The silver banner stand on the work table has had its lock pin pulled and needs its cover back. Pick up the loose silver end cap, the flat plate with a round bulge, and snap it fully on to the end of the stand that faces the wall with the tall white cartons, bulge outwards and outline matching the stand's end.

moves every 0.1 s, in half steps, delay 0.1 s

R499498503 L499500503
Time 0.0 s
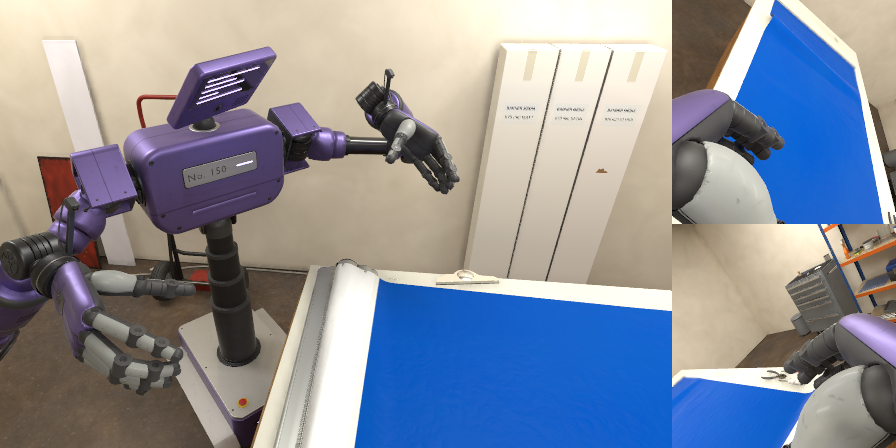C530 R421639407592538514517494402168t526482716i537682718m507683719r478684713l451681680e265702459 L557624546493532406407463494168t526519716i537318718m507317719r478316713l451319680e572662696

R497494502e513498495 L498494504
R497486502e501480495 L498486504e503510473
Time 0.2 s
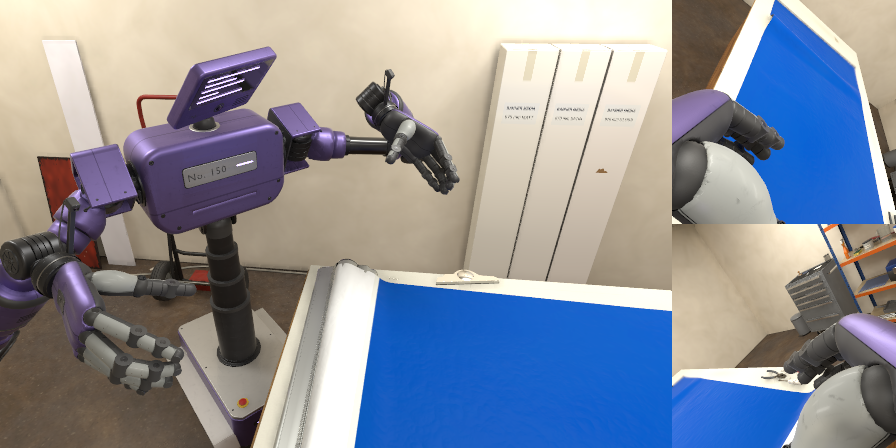C530 R421639407592538514517495402168t526482716i537682718m507683719r478684713l451681680e265702459 L557624546493532406407463494168t526519716i537318718m507317719r478316713l451319680e572662696

R495476503e494462494 L498476504e501508467
R495466503e492452495 L498468504e501498467
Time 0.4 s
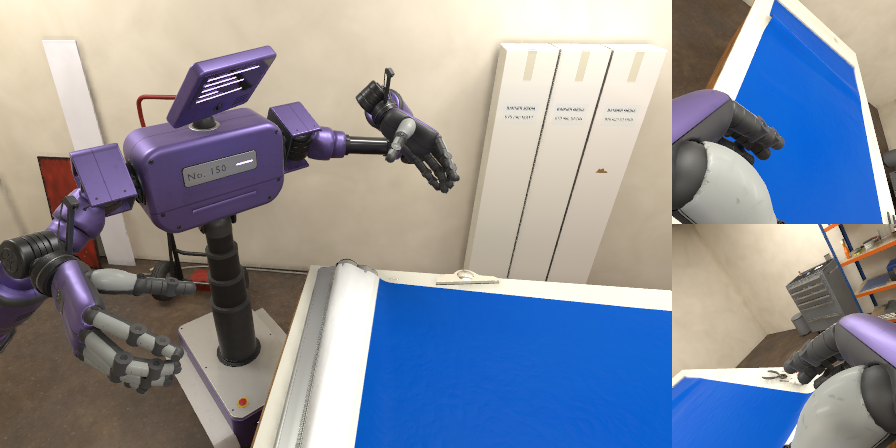C530 R421638407592537514517494402168t526482716i537682718m507683719r478684713l451681680e263700459 L557622547493532405407463494168t526519716i537318718m507317719r478316713l451319680e572662695

R497460502e495444496 L497460502e500488468
R497452502e499440494 L498450504e499480466
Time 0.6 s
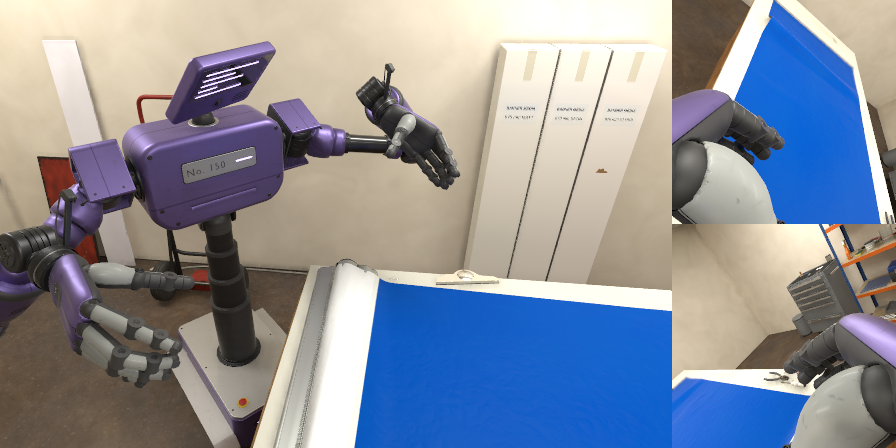C530 R421634407592537514517495402168t526482716i537682718m507683719r478684713l451681680e260694459 L557619547493532405407463494168t526519716i537318718m507317719r478316713l451319680e572661694

R495444503e505438492 L498444504e501478462
R495442503e507438491 L499444503e500476461
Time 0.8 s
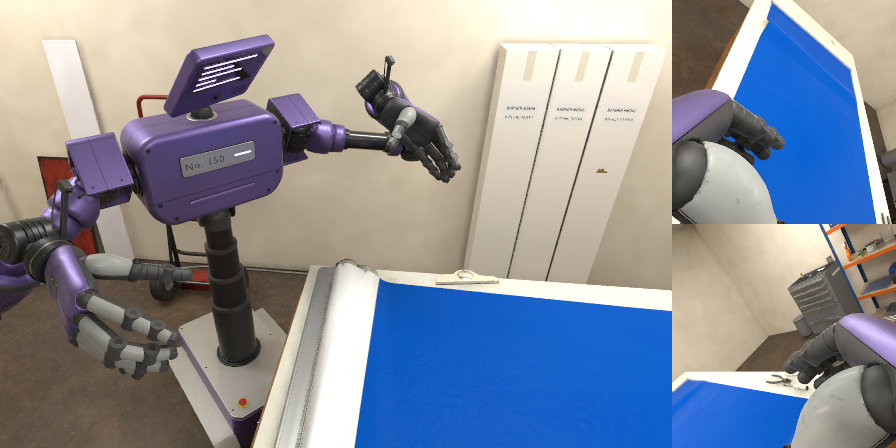C530 R421628407592537514517494402168t526482716i537682718m507683719r478684713l451681680e258686459 L557613547493532406407463494168t526519716i537318718m507317719r478316713l451319680e572658692

R497450502e508446493 L498448501e499474470
R497454502e511452496 L498452501e497474476
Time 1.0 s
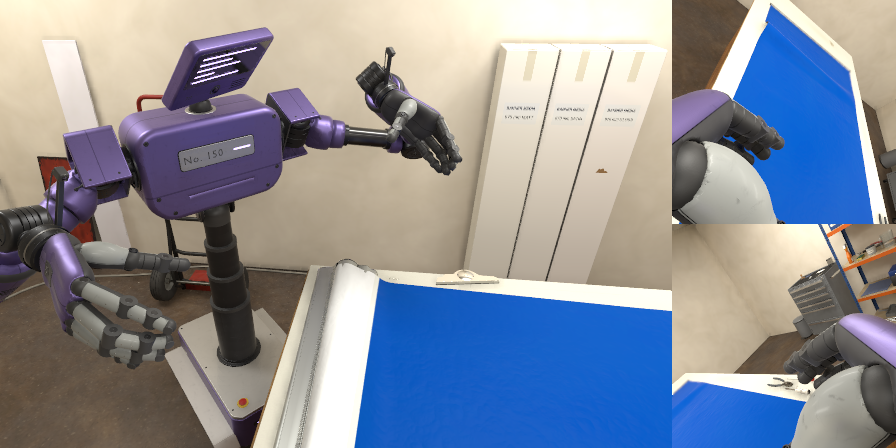C530 R421622407592538514517495402168t526481716i537682718m507683719r478684713l451681680e257679459 L557607547493532406407463494168t526519716i537318718m507317719r478316713l451319680e572654689

R497454502e513456495 L497454502e498476478
R496454500e515456494 L498454504e498476478
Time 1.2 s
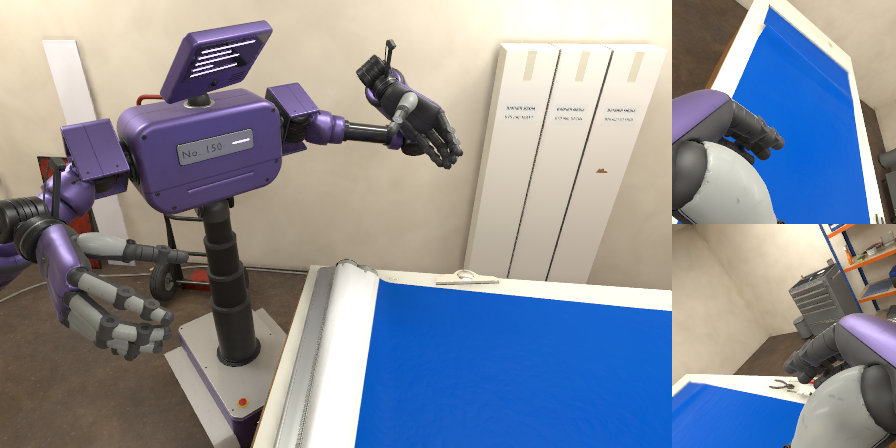C530 R421617407592538514517495402168t526481716i537682718m507683719r478684713l451681680e255672459 L557602547493532406407463494168t526519716i537318718m507317719r478316713l451319680e572650688

R497458502e516460495 L498458504e497478479
R497456502e516460495 L499456503e498478480
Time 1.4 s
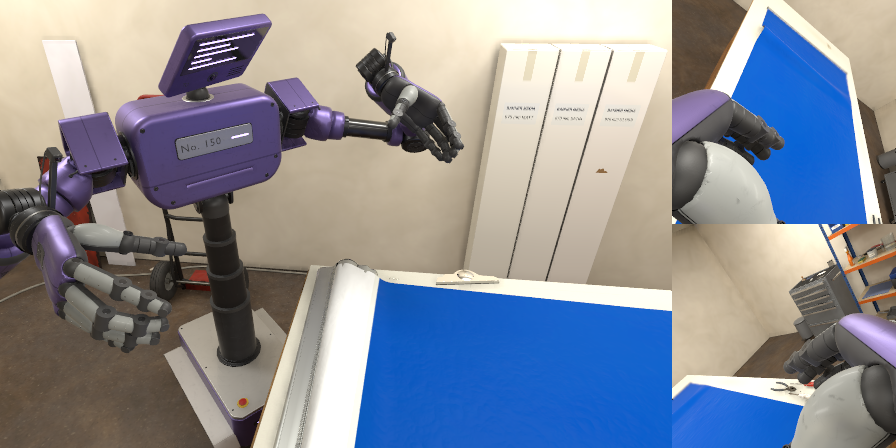C530 R420613407592538514517495402168t526482716i537682718m507683719r478684713l451681680e254666460 L557598547493532406407463494168t526519716i537318718m507317719r478316713l451319680e572646687

R497454502e518458494 L498454501e497476479
R497454502e517458493 L498452504e498474478
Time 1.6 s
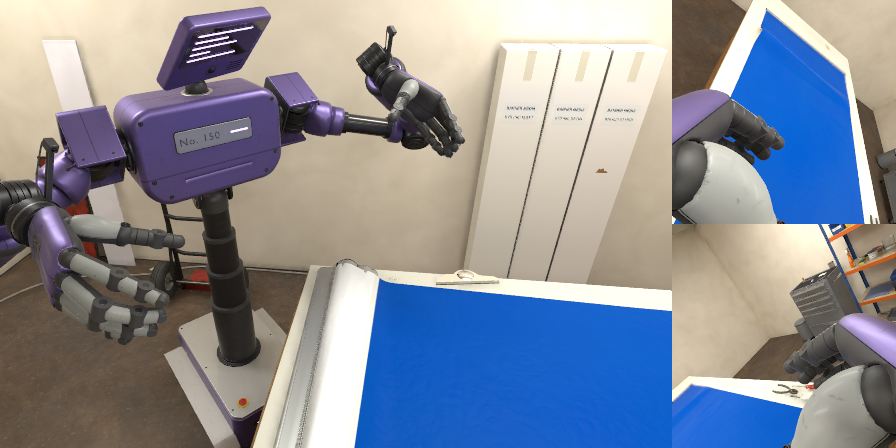C530 R421608407592538514517494402168t526482716i537682718m507683719r478684713l451681680e254661460 L557593547493532406407463494168t526519716i537318718m507317719r478316713l451319680e571642687

R497458502e518462492 L498456504e497476479
R497458502e519464493 L498456504e498478478
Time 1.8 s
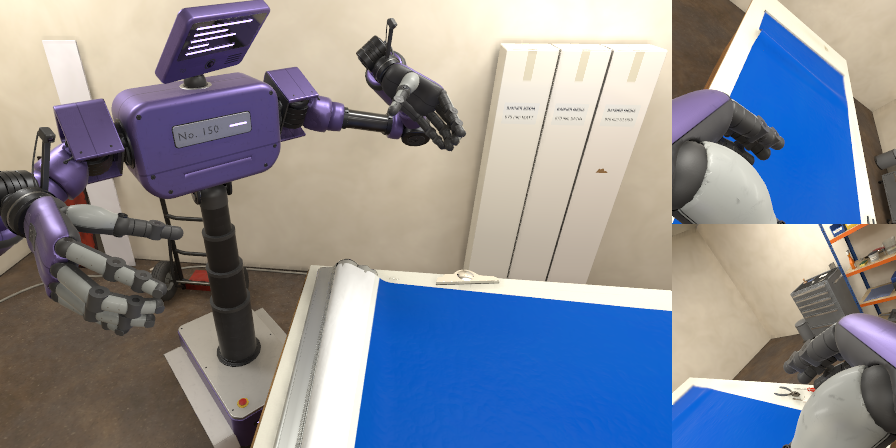C530 R421604407592538514517495402168t526481716i537682718m507683719r478684713l451681680e253655460 L557588547493532406407463494168t526519716i537318718m507317719r478316713l451319680e571638686

R497454502e519462493 L498456501e497476476
R497454502e519460493 L498456501e497476479
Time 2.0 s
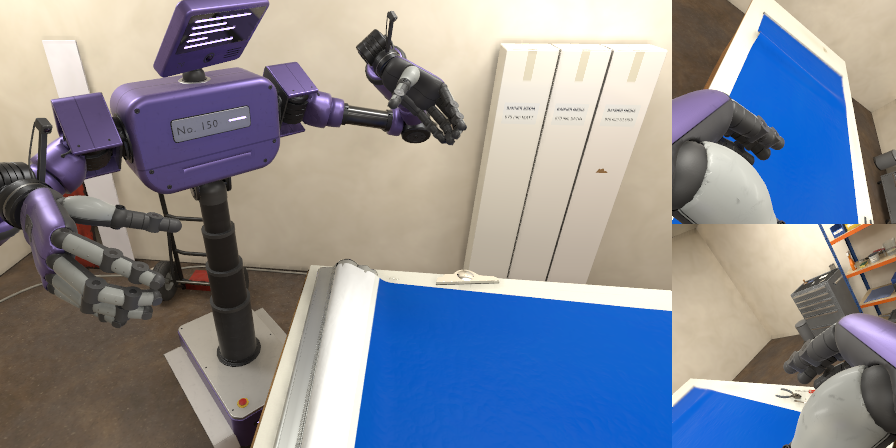C530 R421599407592538514517495402168t526482716i537682718m507683719r478684713l451681680e252650460 L557584547493532405407463494168t526519716i537318718m507317719r478316713l451319680e571634685

R497454502e520458491 L497456502e496476477
R497456502e520462491 L498456504e497476479
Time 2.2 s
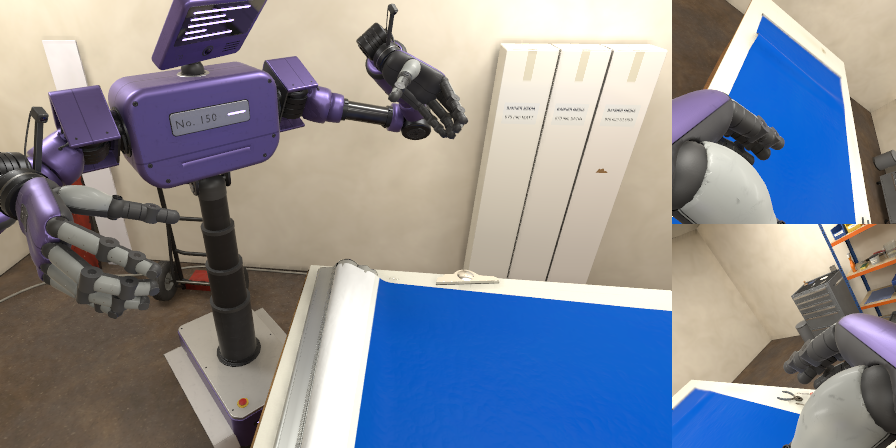C530 R421594407592538514517495402168t526481716i537682718m507683719r478684713l451681680e252644460 L557579546493532406407463494168t526519716i537318718m507317719r478316713l451319680e571630684

R497456502e521464492 L498456504e497476476
R497456502e521462492 L499454503e496478474
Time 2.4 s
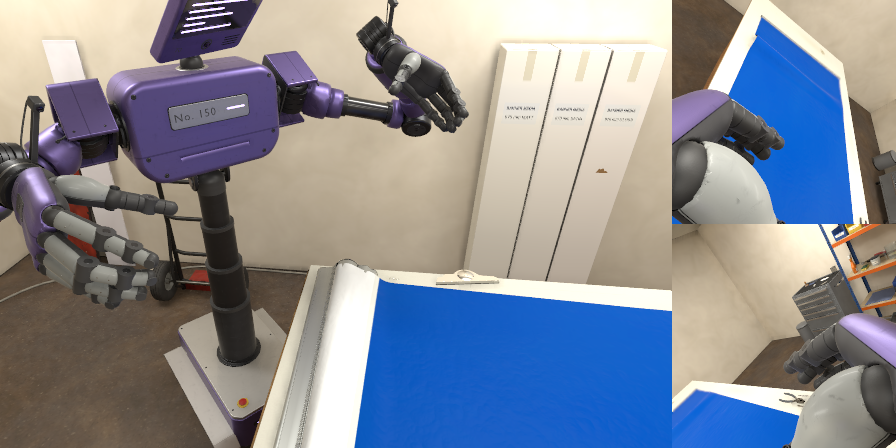C530 R421590407592538514517495402168t526481716i537682718m507683719r478684713l451681680e251639460 L557575547493532406407463494168t526519716i537318718m507317719r478316713l451319680e571627683

R497454502e520460491 L499452503e496476474
R495458503e520462491 L497456502e496478474
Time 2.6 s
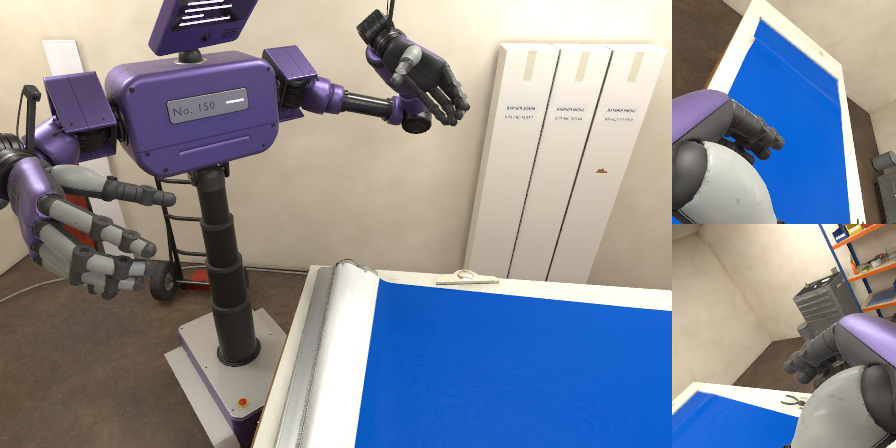C530 R421585407592538514517495402168t526481716i537682718m507683719r478684713l451681680e250633461 L557570547493532406407463494168t526519716i537318718m507317719r478316713l451319680e570623682

R495462503e521466492 L497460502e495484473
R496466500e518468494 L497468502e492488479
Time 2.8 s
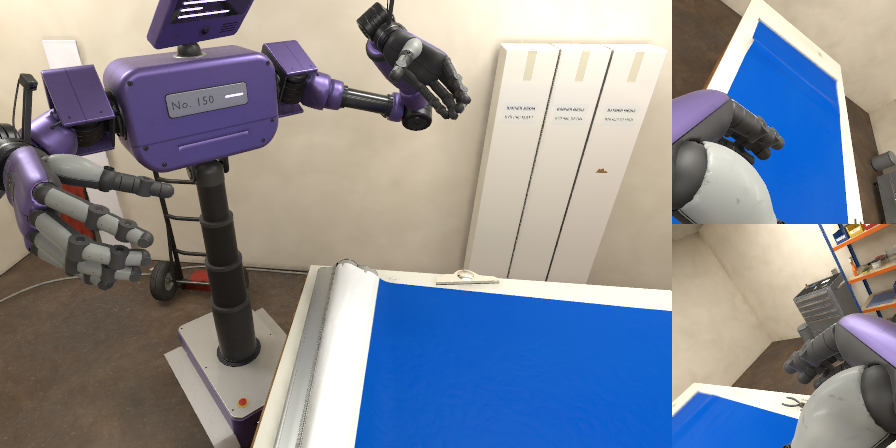C530 R421581407592538514517495402168t526481716i537682718m507683719r478684713l451681680e249627461 L557566547493532406407463494168t526519716i537318718m507317719r478316713l451319680e570619681

R496476500e519476493 L498476504e492498479
R497486502e522490490 L498486504e494510474
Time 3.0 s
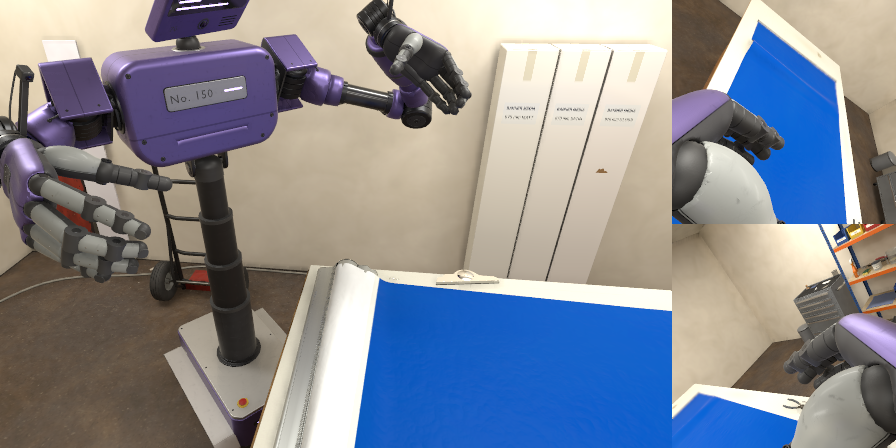C530 R421578407592538514517494402168t526482716i537682718m507683719r478684713l451681680e248622461 L557563546493532406407463494168t526519716i537318718m507317719r478316713l451319680e570617680

L498494501e496516474
hold
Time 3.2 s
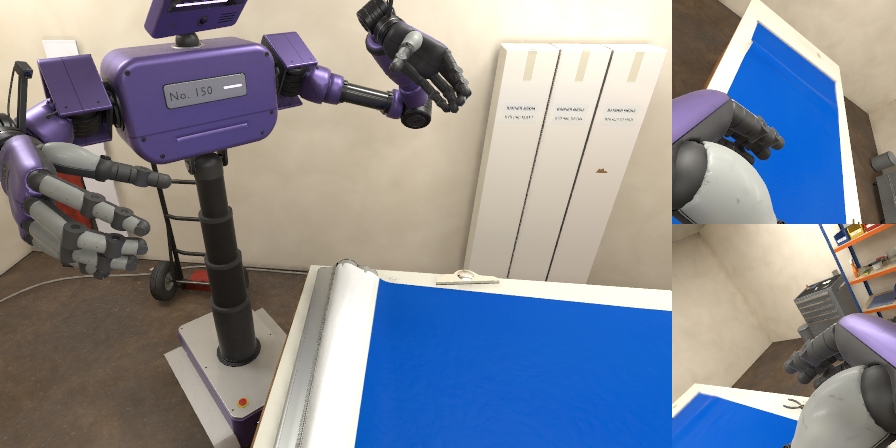C530 R421577407591538514517495402168t526481716i537682718m507683719r478684713l451681680e247619462 L557562547493532406407463494168t526519716i537318718m507317719r478316713l451319680e569617678

hold
hold
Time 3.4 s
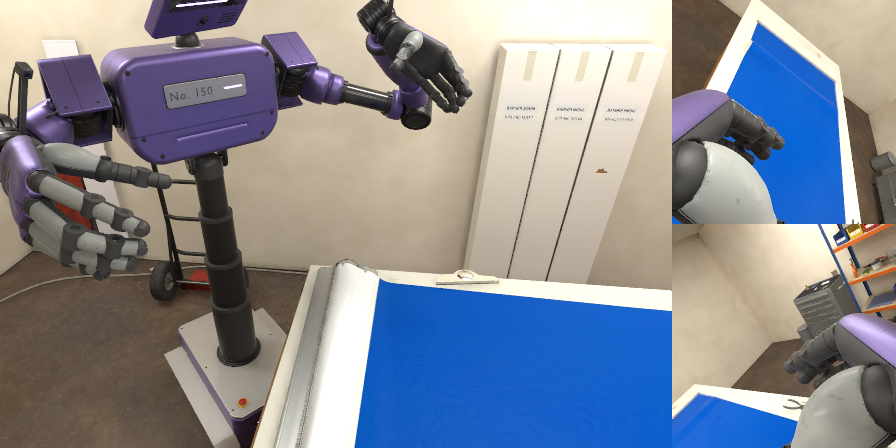C530 R421577407592538514517495402168t526481716i537682718m507683719r478684713l451681680e247619462 L557562546493532406407463494168t526519716i537318718m507317719r478316713l451319680e569617677

hold
hold
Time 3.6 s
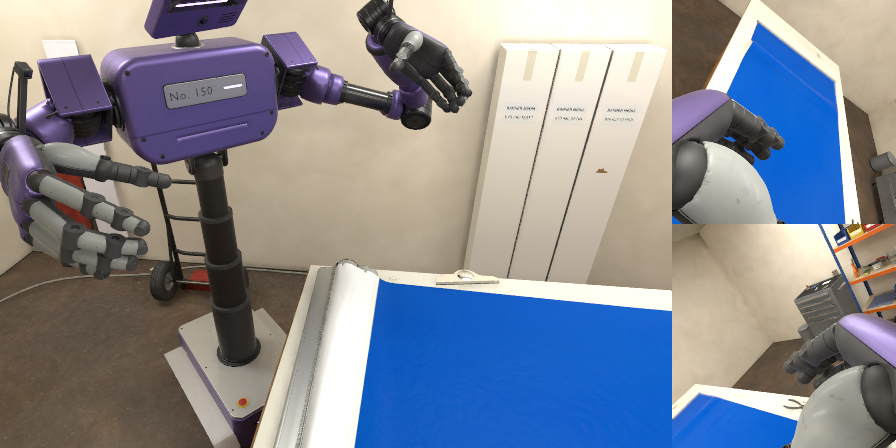C530 R421577407592538514517495402168t526481716i537682718m507683719r478684713l451681680e247619462 L557562546493532406407463494168t526519716i537318718m507317719r478316713l451319680e569617677

Li501500500r500511502l500502501
Li503500500m502500500r500556495l503531511
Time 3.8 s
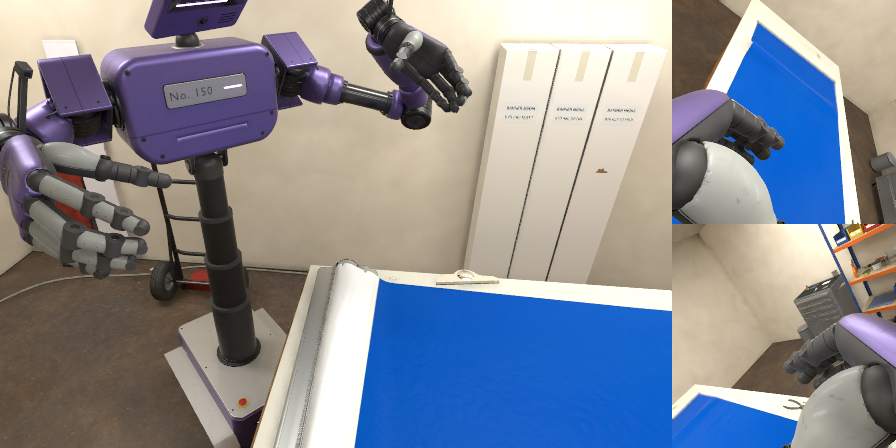C530 R421577407592538514517495402168t526481716i537682718m507683719r478684713l451681680e247619462 L557562546493532406407463494168t526519716i537318718m507317719r478316713l451319680e569617677

Li504500500m503500500r503605452l509584499
Lm503500500r504591417l512606454
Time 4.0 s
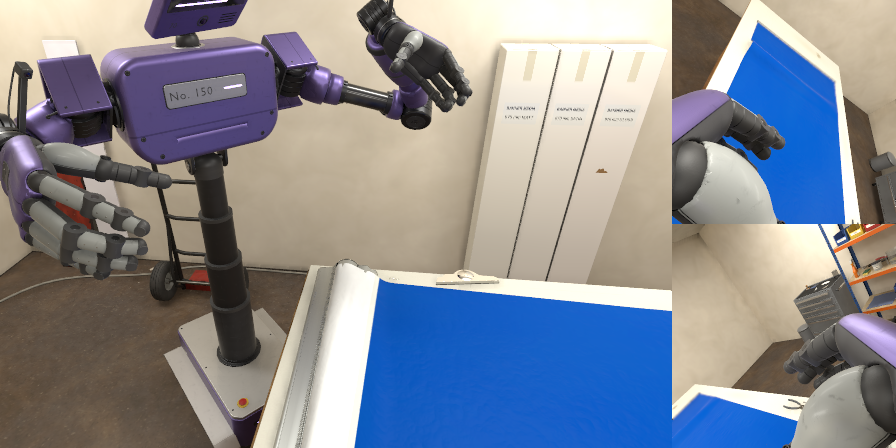C530 R421577407592538514517495402168t526481716i537682718m507683719r478684713l451681680e247619462 L557562546493532406407463494168t526518716i539318718m508317719r478358712l453341689e569617678

Lm502500500r504547421l508572416
Lr502509459l504524436
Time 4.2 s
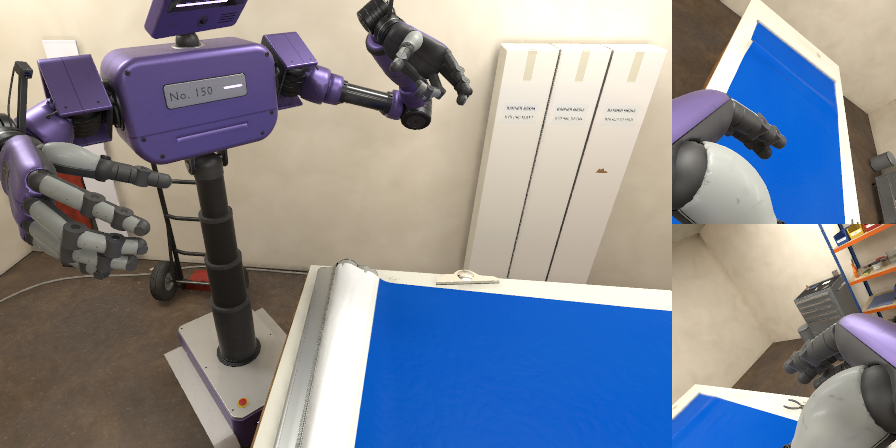C530 R421577407592538514517495402168t526481716i537682718m507683719r478684713l451681680e247619462 L557562546493532406407463494168t526519716i541318718m510317719r482427646l461426656e569617678

Lr501501489l500497472
Lr501500496l500498493
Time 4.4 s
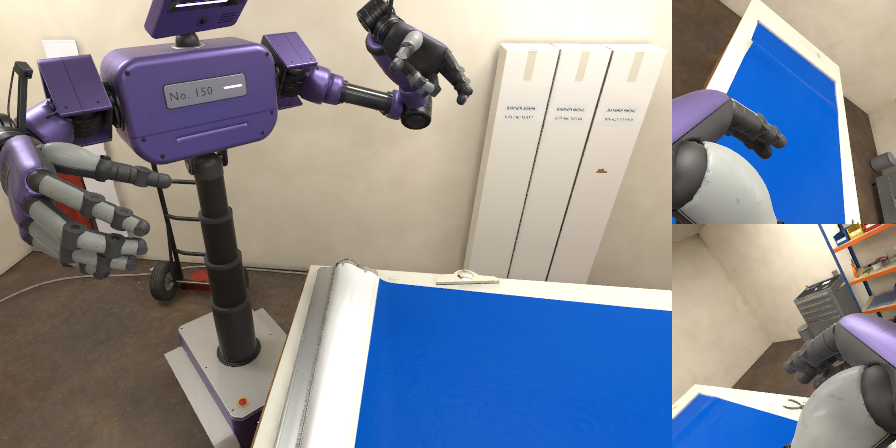C530 R421577407592538514517495402168t526481716i537682718m507683719r478684713l451681680e247619462 L557562546493532406407463494168t526519716i541318718m511317719r482430624l463434611e569617677

L502516511500498504500t500493502i501511501m500508500r500499492l501499494
L512554523504492514500t500488502i501515501m500512500l501500496
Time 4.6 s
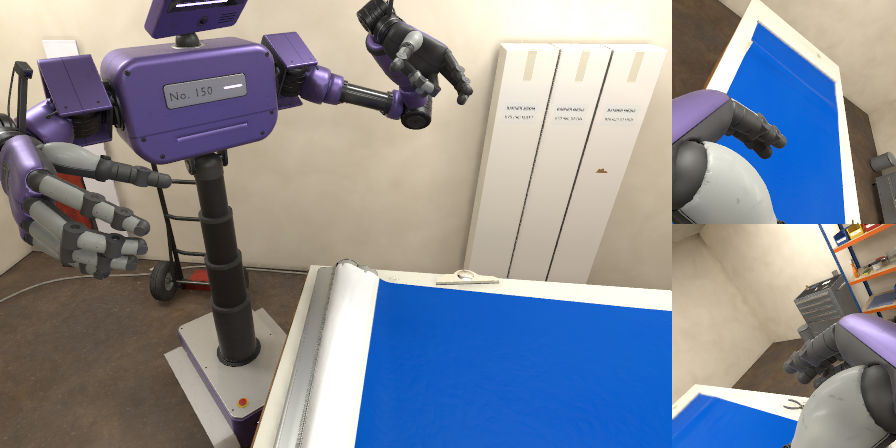C530 R421577407592538514517495402168t526481716i537682718m507683719r478684713l451681680e247619462 L557562546493532406407463494168t526519716i541318719m511317719r483430622l462432607e569617677

L519586533505488520500i500513500m500512500
L523598535506486522500t500489500i500511500m500512500
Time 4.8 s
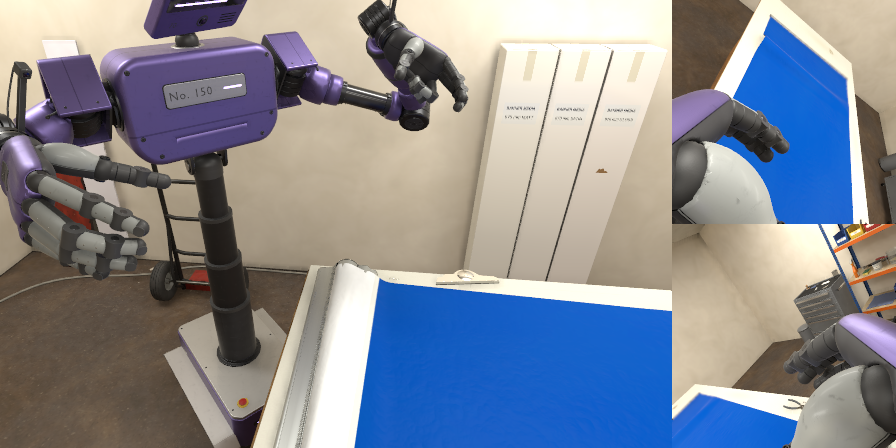C530 R421577407592538514517495402168t526481716i537682718m507683719r478684713l451681680e247619462 L559569549495533406410457490154t527509718i542331720m511327719r483430616l463432605e568620680

L522598533507486524500t500491499i500512500m500512500e481534555
L521598532509486523500t500491499i500512500m500512500e485508569
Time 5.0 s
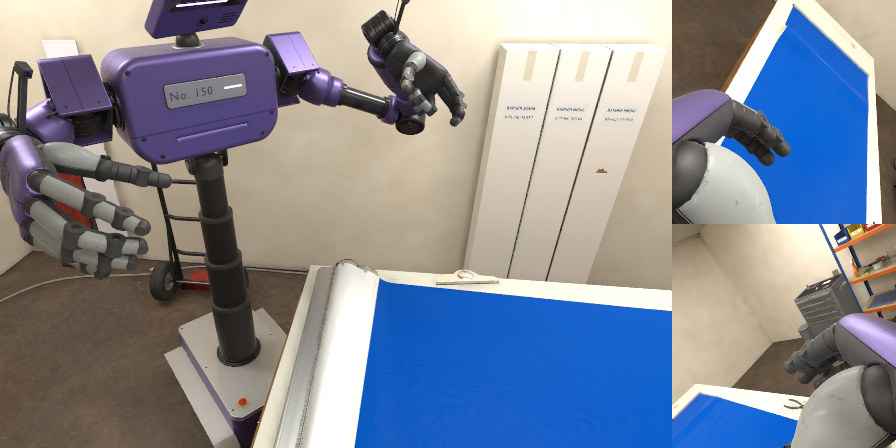C530 R421577407592538514517495402168t526481716i537682718m507683719r478684713l451681680e247619462 L562580553496534406415450485141t527503718i542338719m511334719r483430616l463432604e565626687

L521596532510484522500t500489500i500511500m500512500e487510557
L524598532512484523500t499488500i500512500m500512500
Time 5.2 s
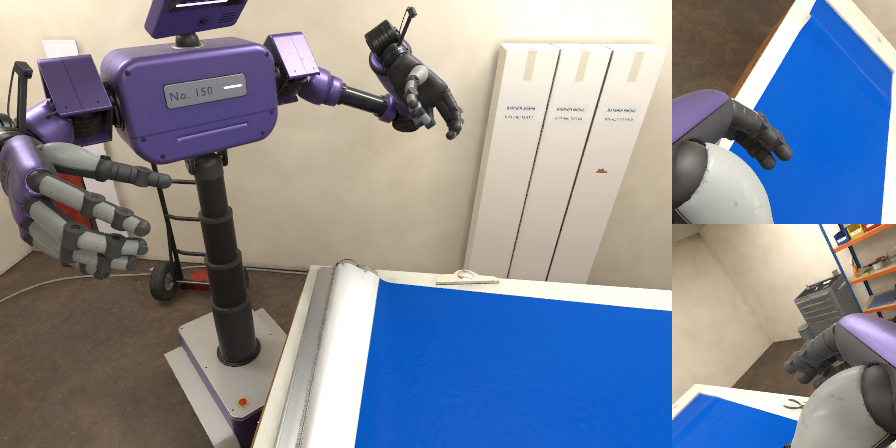C530 R421577407592538514517495402168t526481716i537682718m507683719r478684713l451681680e247619462 L564591555498535407420443480127t527497717i541346719m511342719r483430616l463432604e563627697

L525600530510486524500t500488500i500512500m500512500
L524600525512486523500t500489500i500512500m500512500
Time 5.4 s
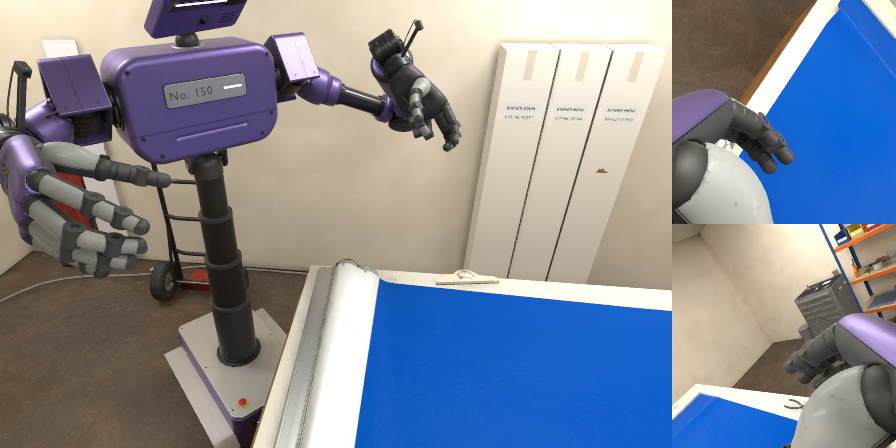C530 R421577407592538514517495402168t526481716i537682718m507683719r478684713l451681680e247619462 L567602559500538407427437474111t526489718i542354719m511350719r483430616l463432604e561630704

L524600525510486522500t500489500i500512500m500512500
L521598524510484522500t500490500i500512500m500512500
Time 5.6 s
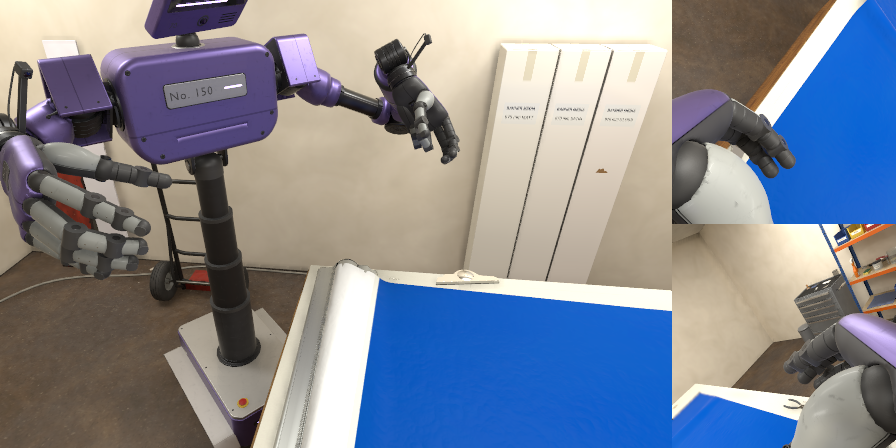C530 R421577407592538514517495402168t526481716i537682718m507683719r478684713l451681680e247619462 L570613561501540408434431470096t526482718i542362720m511358719r483430616l463432604e557634708

L521600524510484522500t500490500i500512500m500512500
L522600522510484522500t500490500i500511500m500512500e486532492
